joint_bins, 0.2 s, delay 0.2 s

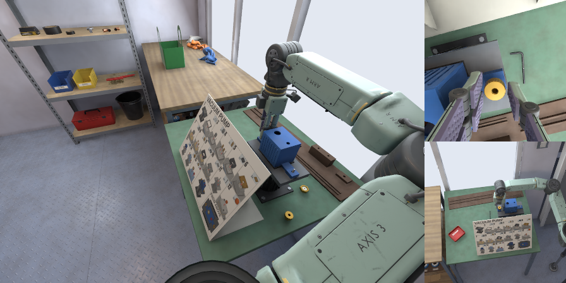R joints 67 110 -84 89 -70 96 107, 728 -186 198, 0 0 -100, 99 11 0, 31. Torso joints 610. Base. Head 0 42. Camera 240 0 586, 74 0 -67, 0 -100 0

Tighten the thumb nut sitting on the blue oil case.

127 122 133 128 122 134 44 66 128 128 128 128 128 128
